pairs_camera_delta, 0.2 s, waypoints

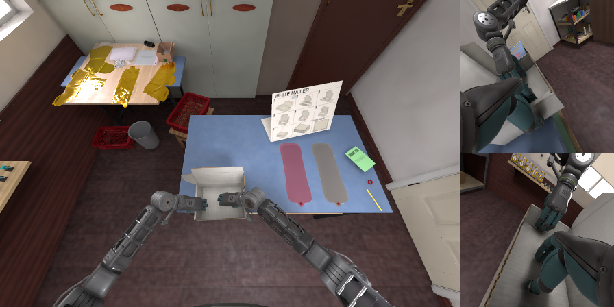R -6 268 806, 0 44 90, -99 -15 7, 49, tips 15 14 124, 21 79 126, 3 78 125, -13 79 122. L -167 284 790, 0 43 90, -100 4 -2, 17, tips 15 -35 123, 21 -67 125, 4 -68 125, -12 -68 121. Base. Head 0 64. Camera 1639, 0 -44 -90

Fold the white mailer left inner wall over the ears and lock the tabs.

R: position x=+7 y=+15 z=+12 rotation rx=-0.7 ry=+2.4 rz=-1.4 grip=-1 thumb thumb_x=+0 thumb_y=+0 thumb_z=+0 index index_x=+1 index_y=-1 index_z=+1 middle middle_x=+0 middle_y=-1 middle_z=+0 ring ring_x=+0 ring_y=+0 ring_z=+0 | L: position x=-2 y=+0 z=-4 rotation rx=-0.1 ry=-0.2 rz=+0.0 grip=-17 thumb thumb_x=+3 thumb_y=-26 thumb_z=-11 index index_x=+0 index_y=+19 index_z=-6 middle middle_x=+1 middle_y=+11 middle_z=-3 ring ring_x=+1 ring_y=+3 ring_z=-1 | base forward=+0 left=+0 turn_left=+0.0
